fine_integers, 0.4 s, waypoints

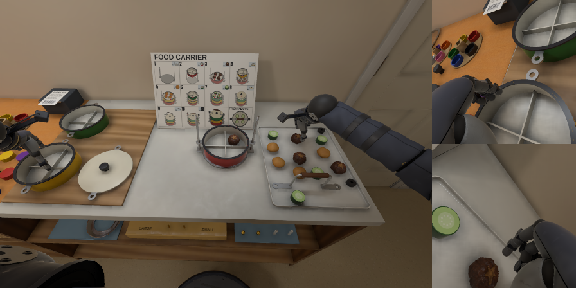R 689 -201 914, 5 -25 -97, 98 19 0, 35, tips 15 12 124, 15 81 125, 7 43 74, -10 40 66, -22 40 59. L 365 647 941, 0 0 -100, -56 -83 0, 96, tips 15 15 121, 21 -109 122, 4 -109 124, -12 -110 120, -28 -107 100. Base. Head 12 48. Camera 127 17 1402, 66 14 -74, 21 -98 0
68874,-20069,91414,18672,22611,-2485,3545,1513,1181,12448,1469,8138,12543,653,4313,7379,-1019,4000,6597,-2169,3957,5917,36452,64675,94108,30016,-9238,8,9600,1473,1481,12129,2094,-10913,12248,431,-10928,12359,-1247,-11015,11959,-2800,-10724,10016,0,0,0,2098,8364

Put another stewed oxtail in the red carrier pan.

68847,-20065,88785,18609,22625,-2482,3620,1525,1089,12447,1472,8199,12543,655,4351,7312,-1021,4003,6612,-2142,3952,5888,36456,64633,94174,29989,-9245,24,9600,1477,1491,12126,2109,-10901,12224,433,-10923,12364,-1250,-11011,11964,-2807,-10719,10020,1,1,-10,2096,8364
